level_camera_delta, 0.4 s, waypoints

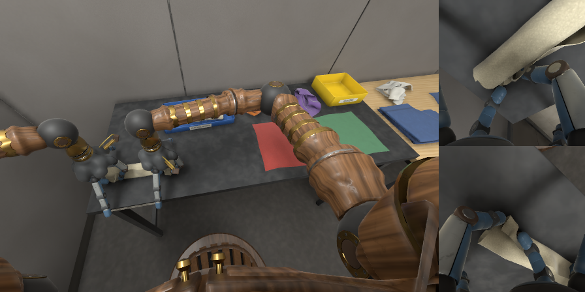R -217 630 327, 0 100 0, -100 0 -2, 36, tips 0 -28 178, 145 0 158, 0 28 179, -146 0 157. L -428 631 292, 0 100 0, 96 0 29, 36, tips 0 28 179, 146 0 158, 0 -28 179, -144 0 159. Base. Head -10 54. Camera 654, 0 81 59, 100 0 0

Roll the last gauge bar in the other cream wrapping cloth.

R506482489t500500500i500500500m500500500r500500500 L497485487t500500500i501500500m500500500r498500498 B500500500
